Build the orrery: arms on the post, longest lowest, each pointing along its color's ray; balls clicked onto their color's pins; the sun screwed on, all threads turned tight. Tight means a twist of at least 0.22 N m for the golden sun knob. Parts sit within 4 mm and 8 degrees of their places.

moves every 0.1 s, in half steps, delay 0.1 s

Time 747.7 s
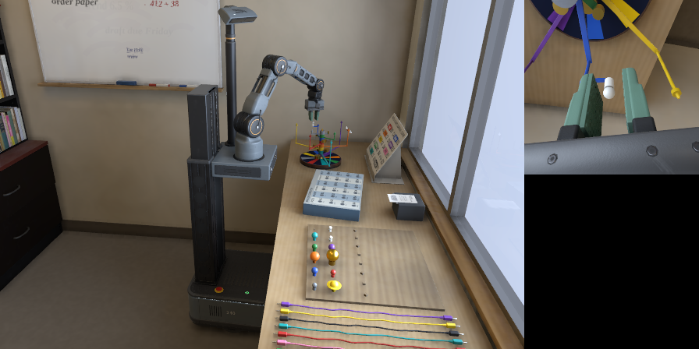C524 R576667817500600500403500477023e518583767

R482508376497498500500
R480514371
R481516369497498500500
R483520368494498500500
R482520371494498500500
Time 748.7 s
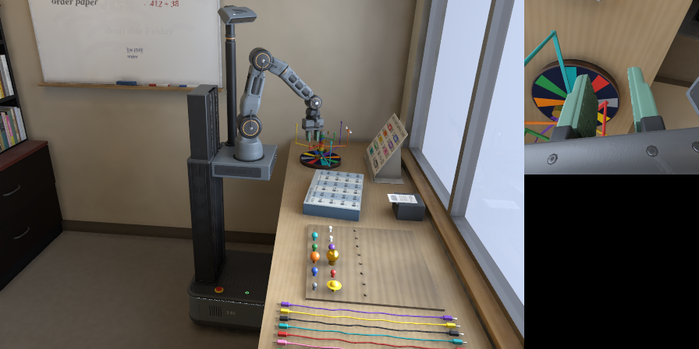C524 R567675749502600495404501473032e501572741

R493524367493498498500
R495522370493496498500
R498522368
R498522365494498500500
R501522368493498498500
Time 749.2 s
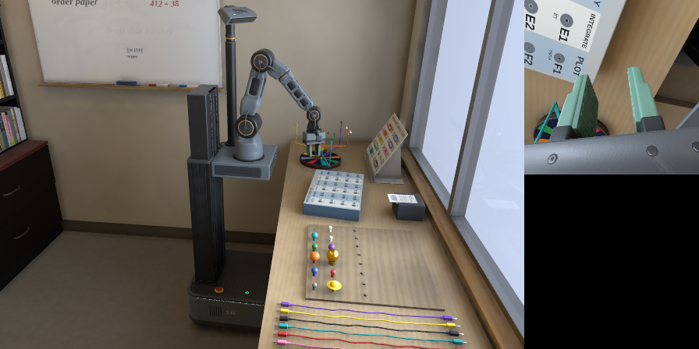C524 R565681714503600492404501471032e503572735

R504522366493498498500
R505522367494496500500
R507522366494496500500
R510522366493498498500
R511522365493498498500
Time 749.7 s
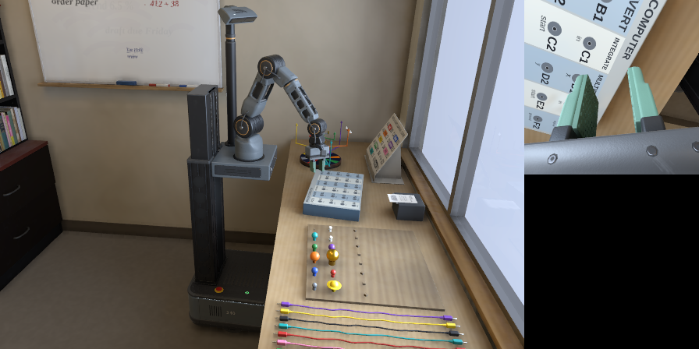C524 R566687679505599488405501468032e513577721

R511522368494498500500
R514524368494498500500
R514526368494498500500
R514530368494498500500
R515532369494498500500
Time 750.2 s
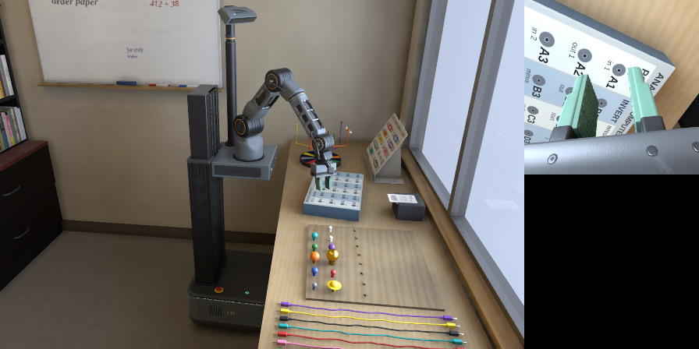C524 R569694645506599484406500467032e521588702

R515540369496498498500
R513546373496498498500
R512554393
R509558414
R506554448
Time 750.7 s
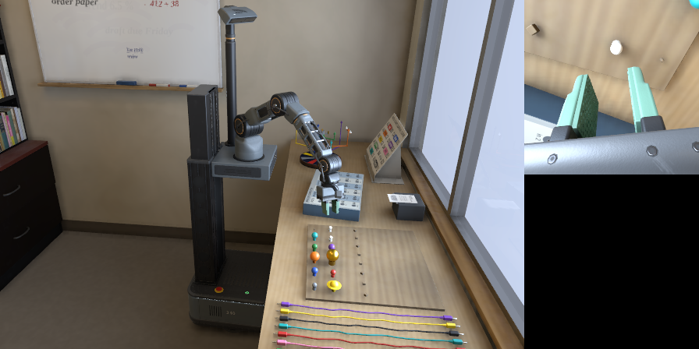C524 R572706614506598482406500466032e526609683

R505544475
R505526493
R502512499
hold
R500502500
